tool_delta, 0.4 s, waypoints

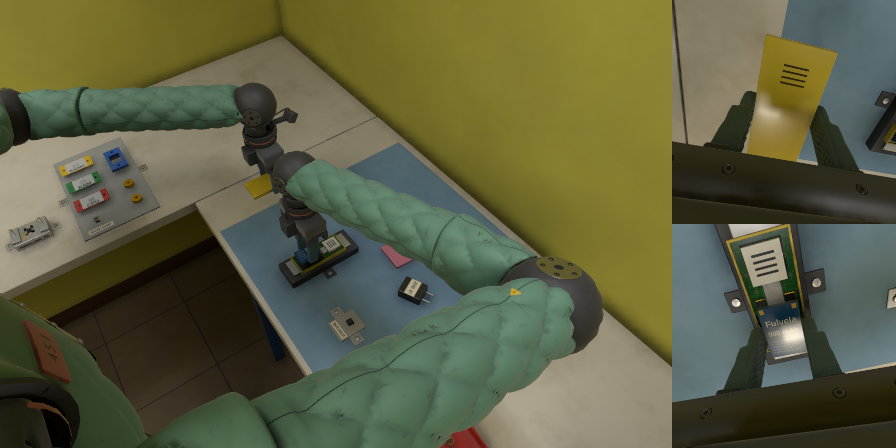R -117 864 665, -1 100 -7, 54 -5 -84, 35. L -203 826 842, -1 100 0, 54 0 -84, 52. Camera 922, -5 76 65, 100 6 0

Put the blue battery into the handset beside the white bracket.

R501499500500500500495 L500500500500500500490
